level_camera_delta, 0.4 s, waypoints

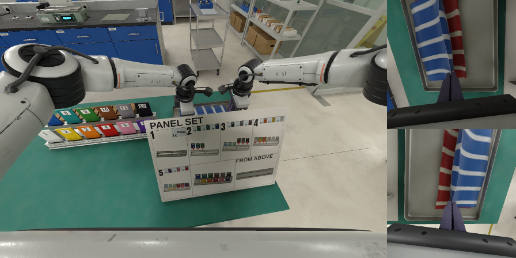R 177 489 482, -4 98 21, -15 -21 97, 2. L -36 489 448, -4 97 22, 15 22 -96, 2. Base. Head 0 52. Camera 537, 0 79 62, 100 0 0

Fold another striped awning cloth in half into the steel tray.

R501506494499500499498 L501505494499500500499
